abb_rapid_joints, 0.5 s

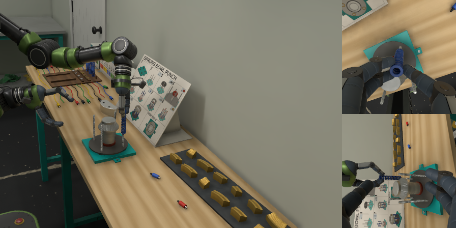R joints -64 -47 139 -107 -87 -111, 322 -262 197, 74 -57 -35, -47 -7 -88, 80, tips 0 -49 145, 12 48 146, -12 48 146. L joints -44 55 54 36 -94 111, 534 -304 181, 6 1 -100, -49 -87 -4, 9, tips 0 13 145, 12 -14 145, -12 -13 146. Torso joints 638. Base. Camera 63 -1428 783, 47 77 -44, 87 -48 9
T_ROB_R: MoveAbsJ [-63.7,-47.3,139.4,-107.4,-87.3,-111.3], vmax, fine, tool0;
T_ROB_R: g_MoveTo 80.0;
T_ROB_R: Set_thumb [0.0,-48.9,144.9];
T_ROB_R: Set_index [11.5,48.0,146.4];
T_ROB_R: Set_middle [-11.5,48.2,146.4];
T_ROB_L: MoveAbsJ [-44.4,54.5,54.3,35.7,-94.2,111.5], vmax, fine, tool0;
T_ROB_L: g_MoveTo 9.1;
T_ROB_L: Set_thumb [0.0,12.8,145.3];
T_ROB_L: Set_index [11.5,-14.3,145.5];
T_ROB_L: Set_middle [-11.5,-12.6,145.7];
Set_torso [638.1];
Set_base [0.0,0.0,0.0];

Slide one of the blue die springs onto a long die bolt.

T_ROB_R: g_MoveTo 80.2;
T_ROB_R: Set_thumb [0.0,-49.2,144.9];
T_ROB_R: Set_index [11.5,48.3,146.3];
T_ROB_R: Set_middle [-11.5,47.9,146.4];
T_ROB_L: MoveAbsJ [-44.5,52.4,48.3,35.6,-87.4,106.7], vmax, fine, tool0;
T_ROB_L: g_MoveTo 0.0;
T_ROB_L: Set_thumb [0.0,-0.9,139.4];
T_ROB_L: Set_index [11.5,-2.2,141.0];
T_ROB_L: Set_middle [-11.5,-3.2,142.2];
